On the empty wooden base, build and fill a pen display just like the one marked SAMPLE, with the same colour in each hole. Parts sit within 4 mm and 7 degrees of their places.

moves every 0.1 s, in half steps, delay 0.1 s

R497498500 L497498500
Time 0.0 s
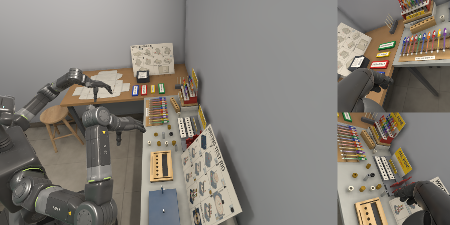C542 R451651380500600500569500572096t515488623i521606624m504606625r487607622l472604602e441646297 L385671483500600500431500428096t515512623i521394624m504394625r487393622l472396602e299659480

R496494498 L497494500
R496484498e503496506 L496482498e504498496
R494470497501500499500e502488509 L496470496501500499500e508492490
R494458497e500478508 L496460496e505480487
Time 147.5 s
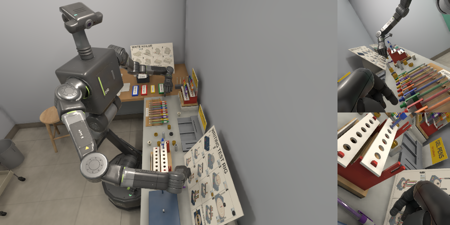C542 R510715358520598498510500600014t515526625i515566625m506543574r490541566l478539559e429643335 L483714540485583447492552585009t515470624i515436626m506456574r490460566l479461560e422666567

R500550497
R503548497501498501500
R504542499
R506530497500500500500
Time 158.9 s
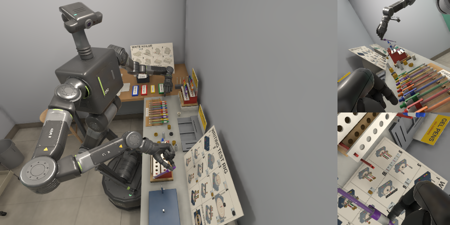C542 R498674355565548441544540580002t515534624i517556626m507545563r490543556l478542551e398626319 L483714540485583447492553585009t515470624i515436626m506456574r490460566l479461560e422666567

R462512518482496465500
R459514524488494463500
R456510529493492463500
R456506538502492463500
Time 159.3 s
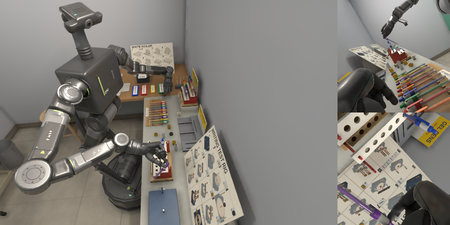C542 R490675359576524439551536578002t516534624i517556626m507545563r490543556l478542551e390629319 L483714540485583447492553585009t515470624i515436626m506456574r490460566l479461560e422666567

R456500540507490464500e476510506
R457496545512490465500e479510503
R460494545516490467500
R463496542516490470500
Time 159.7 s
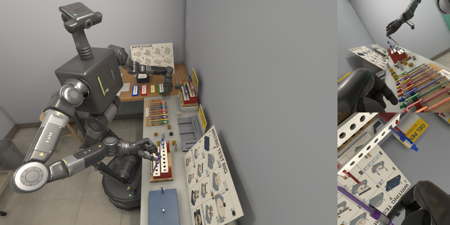C542 R481675368583508445553517583002t516534624i517556626m507545563r490543556l478542551e383632320 L483714540485583447492553585009t515470624i515436626m506456574r490460566l479461560e422666567

R467500538513490472500
R479516525508492482500
R492528510503496492500
R500522500
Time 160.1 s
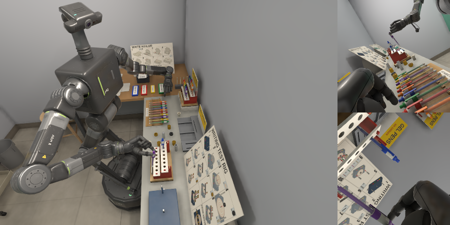C542 R475676375587499451549502587002t516534624i517556626m507545563r490543556l478542551e381637322 L483714540485583447492553585009t515470624i515436626m506456574r490460566l479461560e422666567

hold
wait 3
R503500497
R506500497
hold
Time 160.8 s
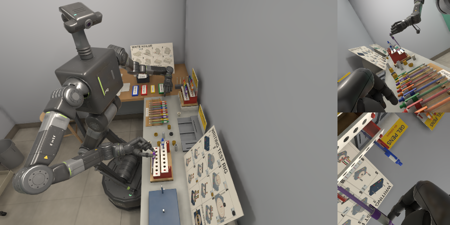C542 R475678375587498451549502587002t516534624i517556626m507545563r490543556l478542551e381638322 L483714540485583447492553585009t515470624i515436626m506456574r490460566l479461560e422666567

hold
hold
R500502497500500497500
R500502497500500492500
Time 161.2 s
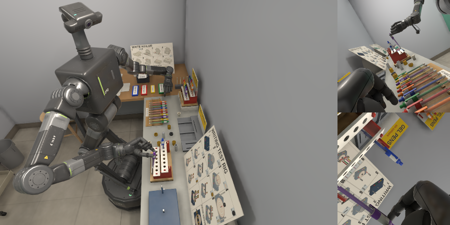C542 R475678375587498451549502587002t516534624i517556626m507545563r490543556l478542551e381639322 L483714540485583447492553585009t515470624i515436626m506456574r490460566l479461560e422666567

R500504497499498490500
R501504499498498489500
R502504496498498489500
R501502499499498490500
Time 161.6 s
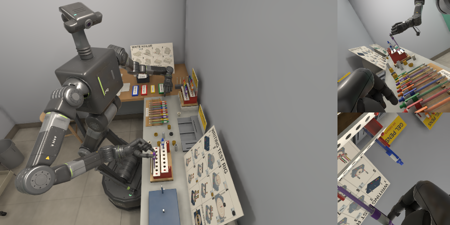C542 R475679375587491452548499588002t516534624i517556626m507545563r490543556l478542551e381640323 L483714540485583447492553585009t515470624i515436626m506456574r490460566l479461560e422666567

R501504499500500492500
R501506499500500492500t503510497
R500510497
R501512499
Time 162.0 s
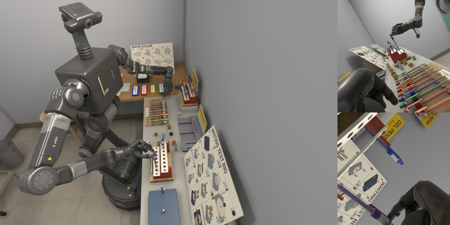C542 R475680375587485453547496588002t516534624i517556626m507545563r490543556l478542551e382643324 L483714540485583447492553585009t515470624i515436626m506456574r490460566l479461560e422666567

R501508499
hold
hold
R500500492
R499500487
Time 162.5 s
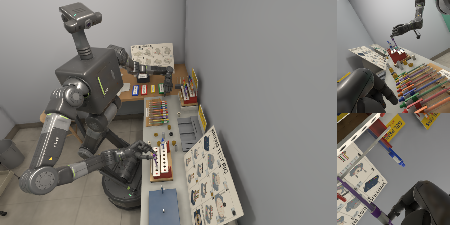C542 R475681375587485453547496588002t517534624i517556626m507545563r490543556l478542551e382644324 L483714540485583447492553585009t515470624i515436626m506456574r490460566l479461560e422666567

R498500483t500511497
R498500486
R499498490
hold
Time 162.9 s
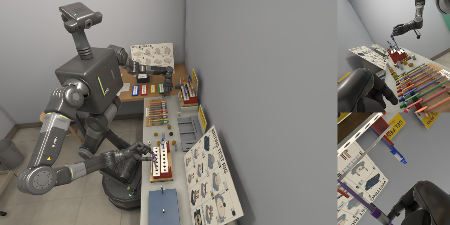C542 R474681372587485453547496588002t516534624i517556626m507545563r490543556l478542551e381642324 L483714540485583447492553585009t515470624i515436626m506456574r490460566l479461560e422666567

hold
hold
R504502504
R507504507
R505504506
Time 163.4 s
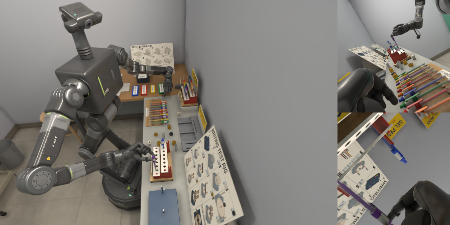C542 R474681372587485453547496588002t516534624i517556626m507545563r490543556l478542551e381642324 L483714540485583447492553585009t515470624i515436626m506456574r490460566l479461560e422666567

hold
hold
hold
R501508499
R501514499
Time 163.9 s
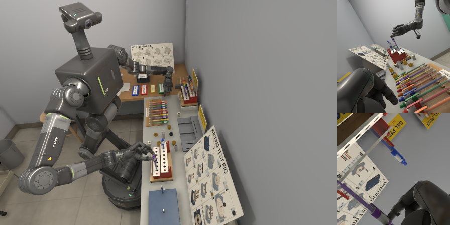C542 R475682373587485453547496588002t516534624i517556626m507545563r490543556l478542551e382643324 L483714540485583447492553585009t515470624i515436626m506456574r490460566l479461560e422666567

R501512499
hold
hold
hold
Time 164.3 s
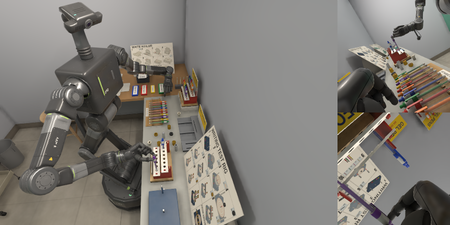C542 R475684373587485453547496588002t516534624i517556626m507545563r490543556l478542551e382644324 L483714540485583447492553585009t515470624i515436626m506456574r490460566l479461560e422666567

R501506501496500501500
R501512504493500501500
R503518506493500501500
R503520506493500501500
R503526503
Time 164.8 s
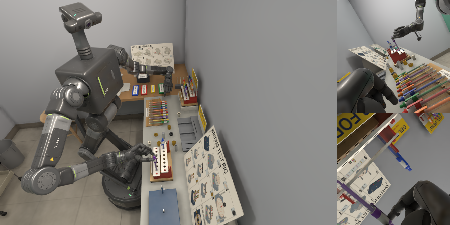C542 R475686374587484453547499588002t516534624i517556626m507545563r490543556l478542551e382646325 L483714540485583447492553585009t515470624i515436626m506456574r490460566l479461560e422666567

R503532500
R501532499
R500528500
R501524499
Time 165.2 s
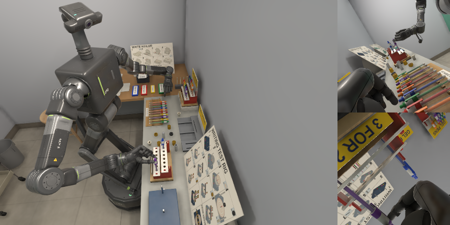C542 R475692375587483454547501588002t516534624i517556626m507545563r490543556l478542551e383650327 L483714540485583447492553585009t515470624i515436626m506456574r490460566l479461560e422666567

R501520499
R501518499
R501516499
hold
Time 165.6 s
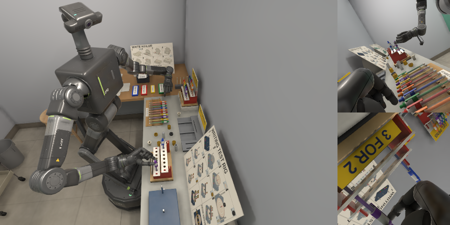C542 R475697375587483454547501588002t516534624i517556626m507545563r490543556l478542551e384652329 L483714540485583447492553585009t515470624i515436626m506456574r490460566l479461560e422666567

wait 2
Rt500505498i500495498
Rt500499500i500499500
Ri500501500
Rt500499500i500501500
